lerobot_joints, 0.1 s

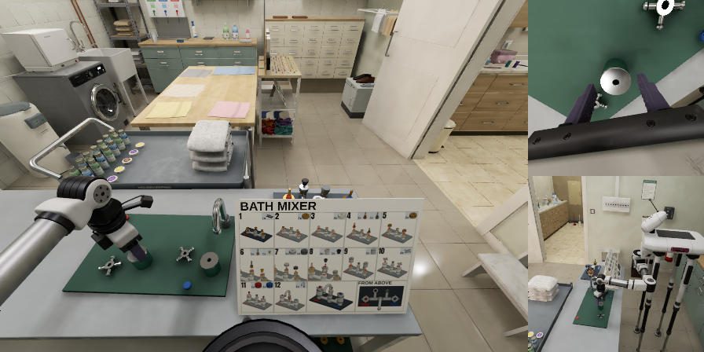R joints -106 92 88 111 87 91 28, 540 352 944, 0 0 -100, -56 -83 0, 62. Torso joints 662. Base. Camera 254 0 1462, 75 0 -66, 0 -100 0
{"j1.pos": -105.5, "j2.pos": 91.9, "j3.pos": 87.7, "j4.pos": 111.5, "j5.pos": 87.2, "j6.pos": 91.2, "j7.pos": 28.0, "grip.pos": 57, "t1.pos": 662.4, "forward.pos": 0.0, "left.pos": 0.0, "turn_left.pos": 0.0}

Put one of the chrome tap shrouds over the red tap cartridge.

{"j1.pos": -105.6, "j2.pos": 90.3, "j3.pos": 90.0, "j4.pos": 111.7, "j5.pos": 89.5, "j6.pos": 89.6, "j7.pos": 28.0, "grip.pos": 57, "t1.pos": 662.4, "forward.pos": 0.1, "left.pos": 0.1, "turn_left.pos": 0.0}
